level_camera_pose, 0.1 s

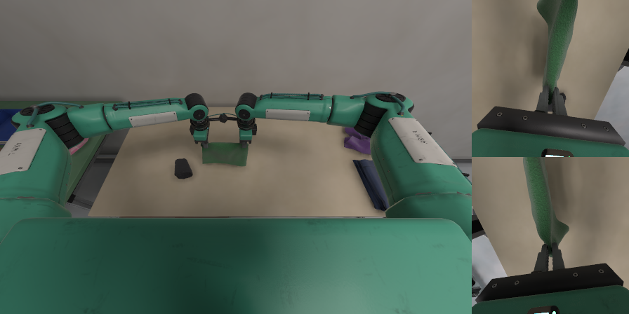R 38 571 433, 0 100 -1, 1 1 100, 8. L -136 572 432, 0 100 -1, -2 -1 -100, 9. Base. Head 0 57. Camera 1549, 0 84 54, 100 0 0
R510643358500600499501501600008 L466643358500600499498499400009 B500500500 E500500

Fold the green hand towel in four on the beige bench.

R509645357500600507501493600005 L466645357500600506498506400004
